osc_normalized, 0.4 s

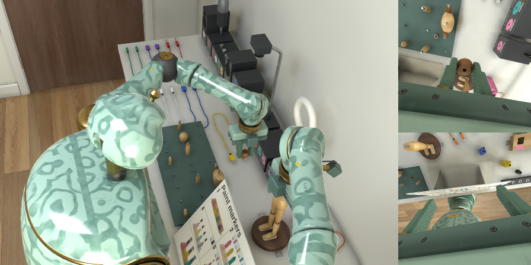R 411 -131 455, 0 0 -100, 0 -100 0, 110. L 502 237 212, 0 0 -100, 100 -8 0, 27. Base. Camera 1 -618 1322, 26 64 -72, 94 -33 4

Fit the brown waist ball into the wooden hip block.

[0.000, 0.000, 0.000, 0.000, 0.000, 0.000, -1.00, 0.093, -0.534, 0.273, 0.000, 0.000, 0.000, 1.00, 0.000, 0.000, 0.000]
